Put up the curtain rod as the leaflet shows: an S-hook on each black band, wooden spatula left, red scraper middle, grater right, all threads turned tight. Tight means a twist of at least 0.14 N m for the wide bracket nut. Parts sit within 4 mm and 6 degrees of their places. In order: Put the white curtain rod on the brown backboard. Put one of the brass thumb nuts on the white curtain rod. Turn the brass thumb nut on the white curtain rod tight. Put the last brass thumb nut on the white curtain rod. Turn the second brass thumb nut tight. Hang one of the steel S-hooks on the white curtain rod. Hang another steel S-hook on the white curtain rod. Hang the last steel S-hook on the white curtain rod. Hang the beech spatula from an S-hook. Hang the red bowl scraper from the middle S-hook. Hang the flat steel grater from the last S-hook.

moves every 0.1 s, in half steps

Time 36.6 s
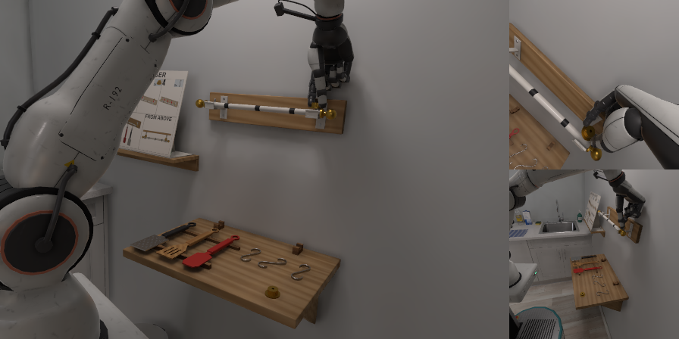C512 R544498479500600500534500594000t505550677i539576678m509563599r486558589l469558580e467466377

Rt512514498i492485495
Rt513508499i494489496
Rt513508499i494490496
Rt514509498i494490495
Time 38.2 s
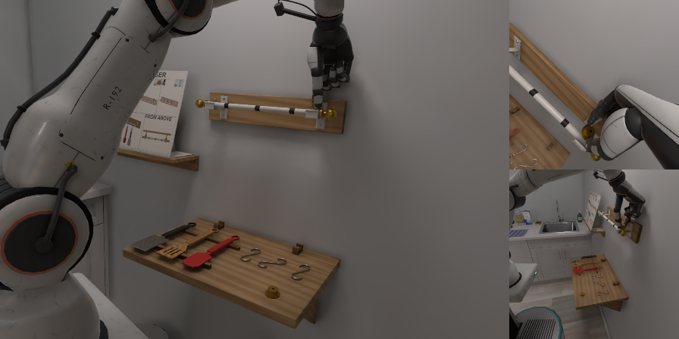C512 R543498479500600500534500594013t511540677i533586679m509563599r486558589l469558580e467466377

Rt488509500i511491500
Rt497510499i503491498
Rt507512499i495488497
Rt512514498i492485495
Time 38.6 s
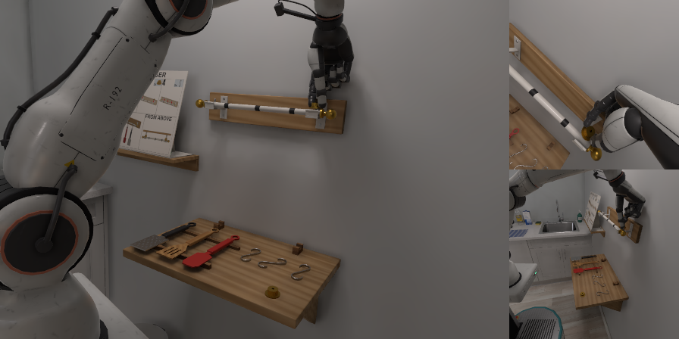C512 R544498479500600500534500594000t505550677i538576678m509563599r486558589l469558580e467466377

Rt513508500i494489497
Rt513508499i495490496
R499500497t513508498i494490495
Rt514509497i494490495
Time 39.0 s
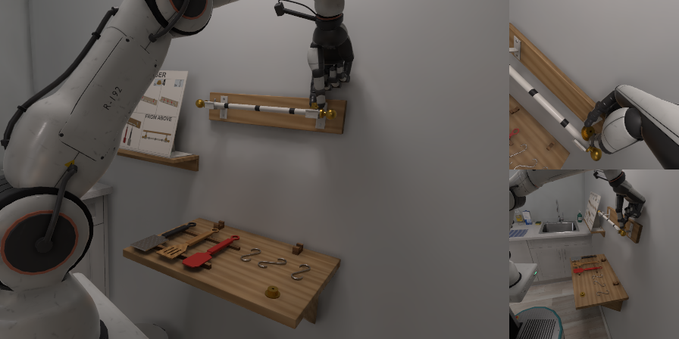C512 R544498479500600500534500594001t508548677i535578678m509563599r486558589l469558580e467466377

Rt514510497i493489495
Rt515512497i493489495
Rt515513496i494488495
Rt515515496i496487495
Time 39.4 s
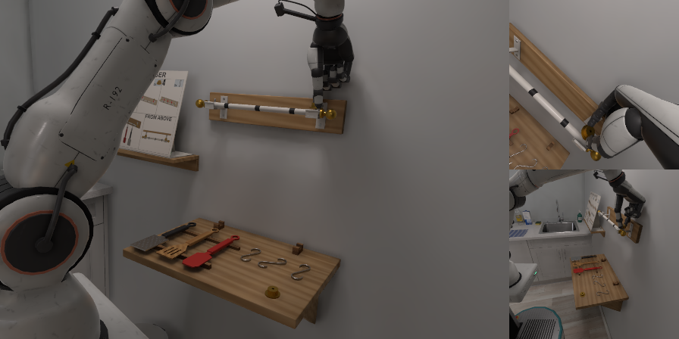C512 R544498479500600500534500594008t516543677i526582679m509563599r486558589l469558580e467466377

Ri498485495
Rt504499500i497501500
Rt501496500i499504500
Rt500495500i500505500
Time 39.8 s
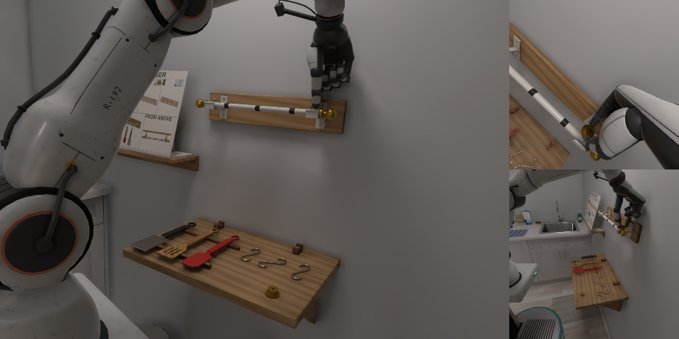C512 R544498479500600500534500594013t521540677i522586679m509563599r486558589l469558580e467466377

Rt497497500i504503500
Rt490501500i510500500
Rt485506500i515495500
Rt485509499i514492499
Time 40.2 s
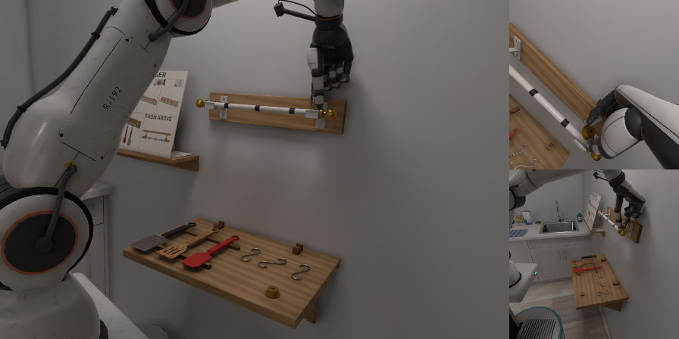C512 R543498479500600500534500594011t508542677i536585679m509563599r486558589l469558580e467466377

Rt493509499i506491499
Rt503511499i498489498
Rt511514499i493486496
Rt512514498i493486495
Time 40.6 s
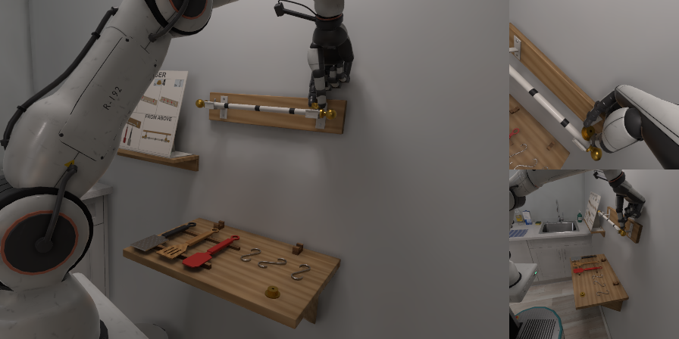C512 R543498479500600500534500594000t505551677i538576678m509563599r486558589l469558580e467466377

Rt513508499i494490496
Rt513508499i494490496
Rt514509498i494490496
Rt513510497i493489495
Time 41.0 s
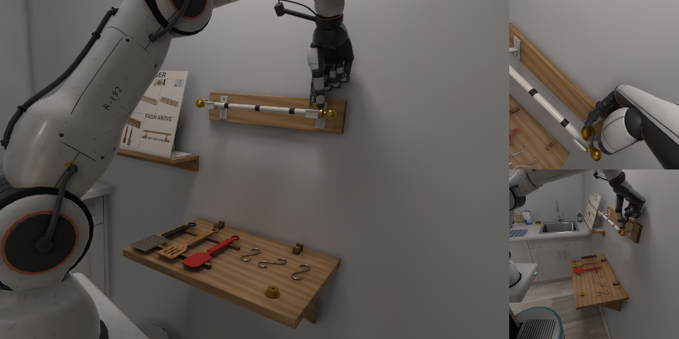C512 R544498479500600500534500594002t510547677i534578679m509563599r486558589l469558580e467466377

Rt514511497i493489495
Rt514513496i494488495
Rt513514496i495487495
Rt511516495i496486495
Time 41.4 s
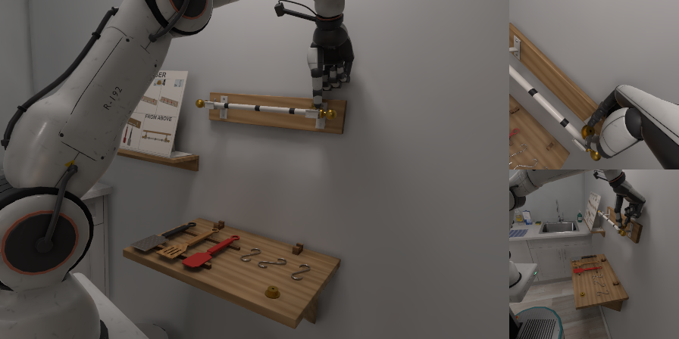C512 R544498479500600500534500594008t517543677i527582679m509563599r486558589l469558580e467466377

Rt510516495
Rt502497500i498504500
Rt501495500i500506500
Rt499496500i502506500
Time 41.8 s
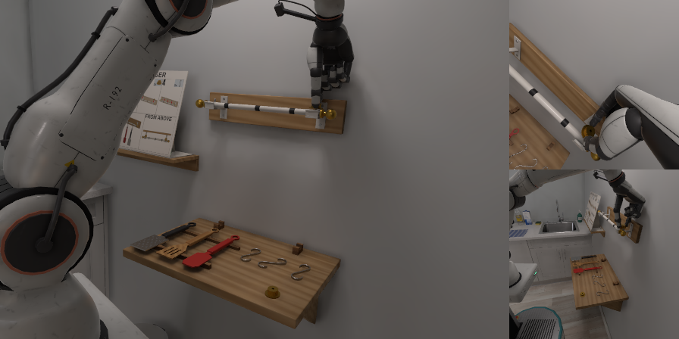C512 R543498479500600500534500594014t521539677i523586679m509563599r486558589l469558580e467466377

Rt492499500i507502500
Rt486504500i513497500
Rt484508500i515492500
Rt490509500i510491500
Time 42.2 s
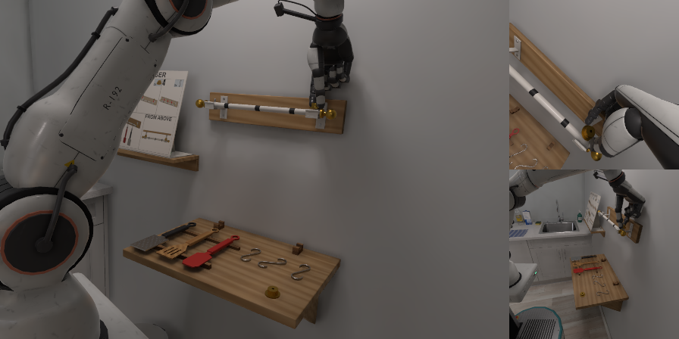C512 R543498479500600500534500594008t505544677i539582679m509563599r486558589l469558580e467466377

Rt499510499i501490498
Rt508513498i494487496
Rt512514498i492485495
Rt513508500i494490497
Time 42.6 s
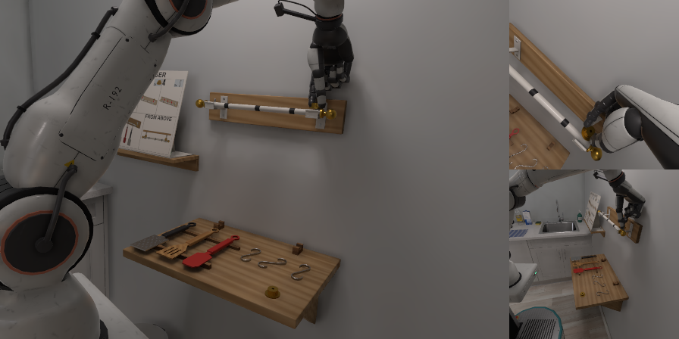C512 R543498479500600500534500594000t506550677i537576678m509563599r486558589l469558580e467466377

Rt513508499
Rt513509498i494490495
Rt514510497i493490495
Rt515511497i493489495
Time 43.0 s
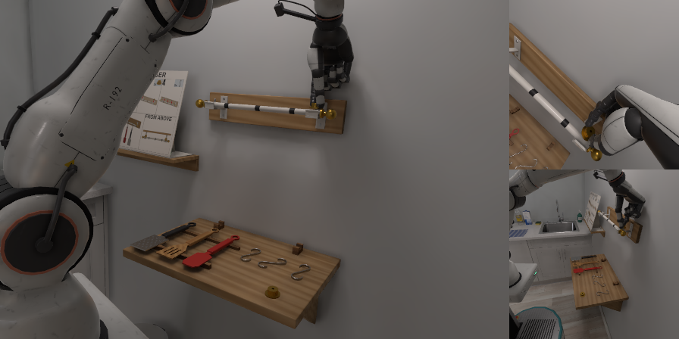C512 R543498479500600500534500594004t509546677i532579679m509563599r486558589l469558580e467466377

Rt516512496i494489495
Rt515514496i495487495
Rt514516495i496486494
Ri498485495
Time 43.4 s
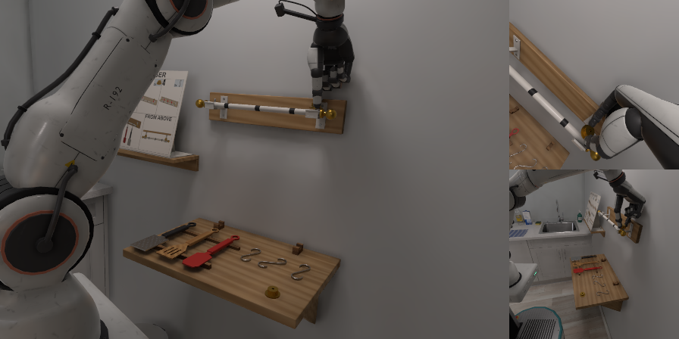C512 R544498479500600500534500594009t520543677i523583679m509563599r486558589l469558580e467466377

Rt503499500i498502500
Rt500496500i500505500
Rt499495500
Rt494497500i505503500
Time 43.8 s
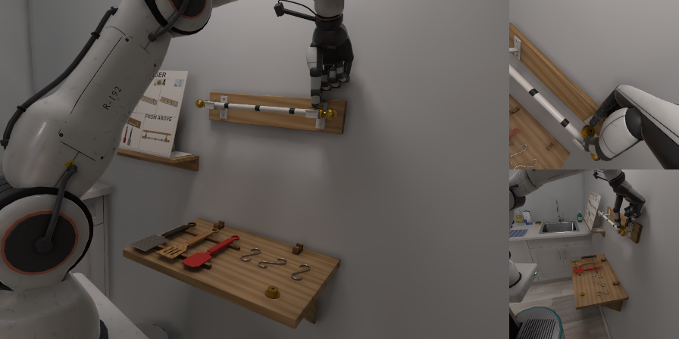C512 R543498479500600500534500594015t521538677i523587679m509563599r486558589l469558580e467466377

Rt488502500i511499500
Rt484507500i515494500
Rt486509500i512492500
Rt495509499i504491499
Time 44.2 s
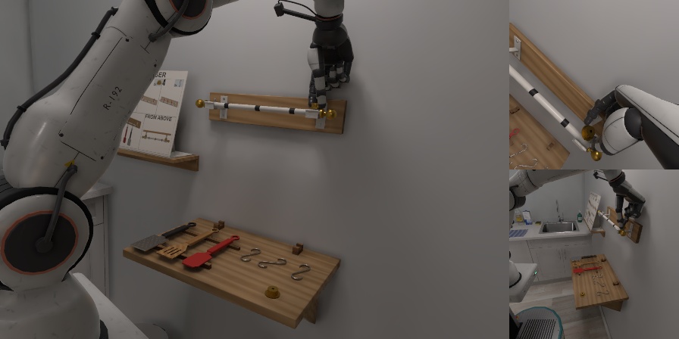C512 R543498479500600500534500594005t503545677i540581679m509563599r486558589l469558580e467466377

Rt505512499i496488498
Rt512514498i493485496
Rt513509500i494489497
Rt513508499i495490496
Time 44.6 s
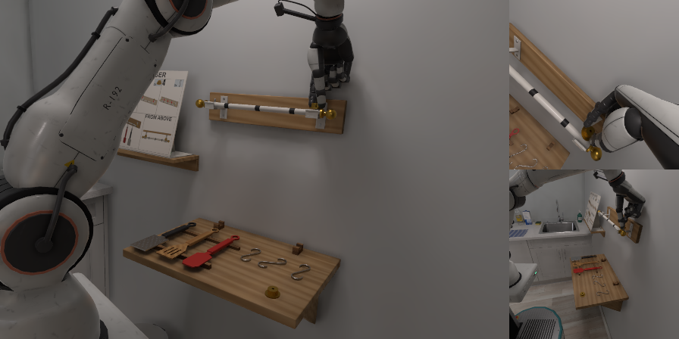C512 R544498479500600500534500594000t507550677i537576679m509563599r486558589l469558580e467466377

Rt513508498i494490495
Rt513509498i494490495
Rt513510497i493489495
Rt514512497i494489495
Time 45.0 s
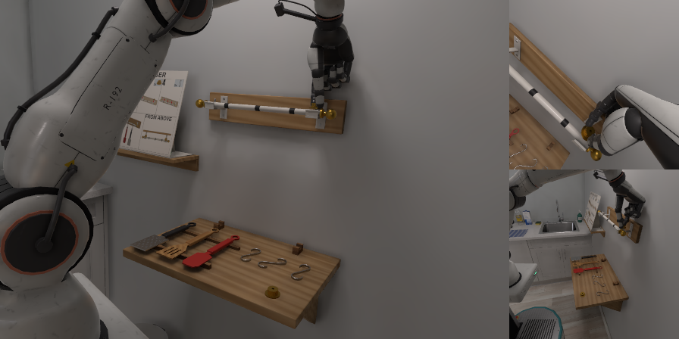C512 R544498479500600500534500594004t511546677i531580679m509563599r486558589l469558580e467466377

Rt514513496i494488495
Rt513514495i495487494
Rt512515495
Rt505499500i497502500
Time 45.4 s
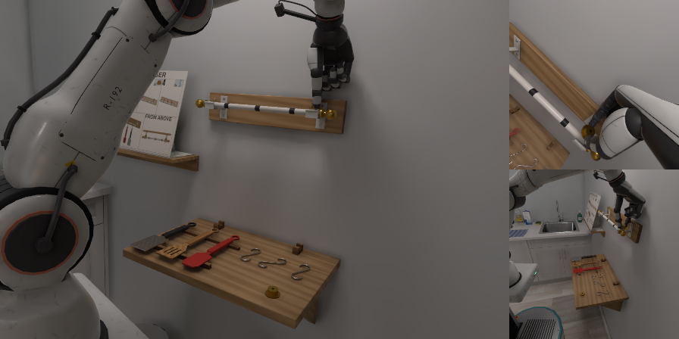C512 R544498479500600500534500594009t519542677i523583678m509563599r486558589l469558580e467466377

Rt503497500i499504500
Rt501496500i499505500
Rt498497500i503504500
Rt491500500i509501500
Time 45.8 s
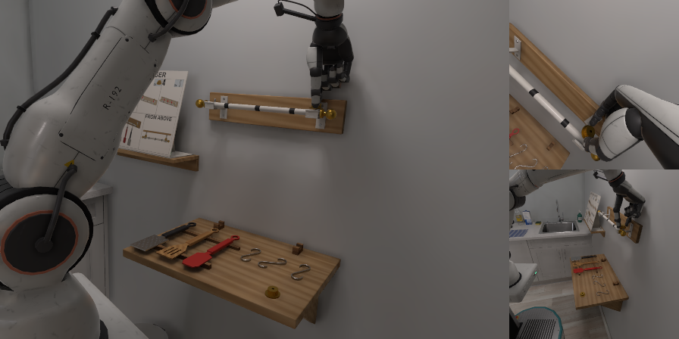C512 R543498479500600500534500594016t519538677i525588679m509563599r486558589l469558580e467466377

Rt485505500i514496500
Rt484509500i514492500
Rt491509500i508491500
Rt502511499i500489498
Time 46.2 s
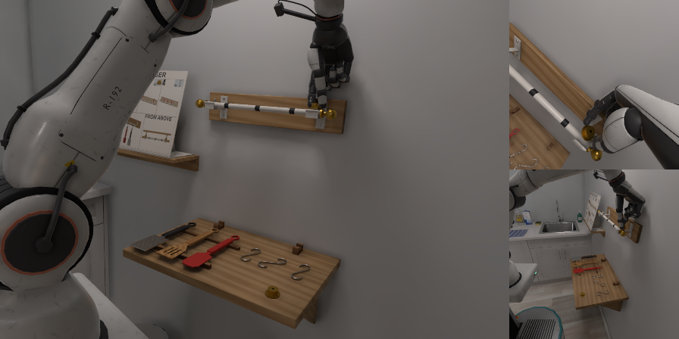C512 R543498479500600500534500594002t503547677i540579679m509563599r486558589l469558580e467466377

Rt510513498i493486496
Rt512514498i492486495
R499498497t513508499i494490496
Rt513508499i494490496
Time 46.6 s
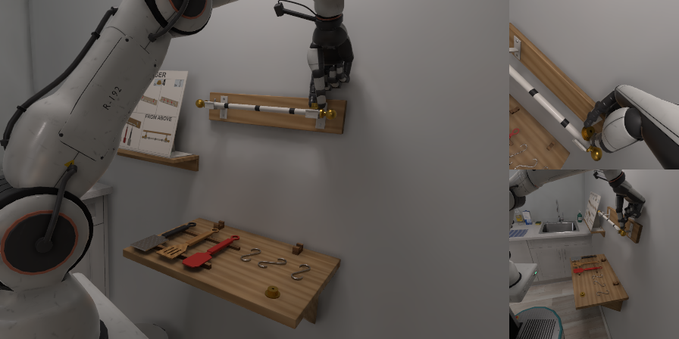C512 R543498479500600500534500594000t506550677i536576678m509563599r486558589l469558580e467466377

Rt514508498i494490496
Rt515510497i494490495
Rt516511497i494489495
Rt516513496i494488494
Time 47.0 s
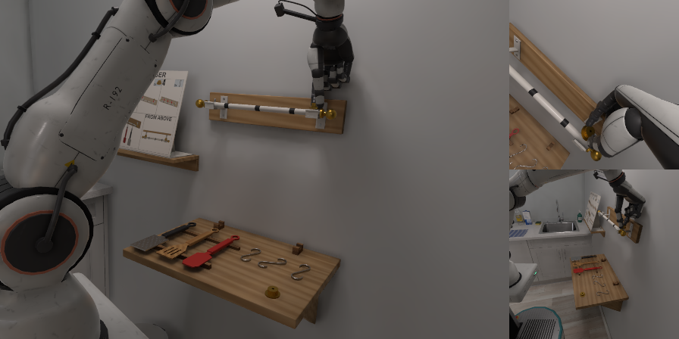C512 R544498479500600500534500594006t512545677i531581679m509563599r486558589l469558580e467466377

Rt515514496i494487495
Ri496485495
Rt510517495i498485495
Rt501498500i498502500
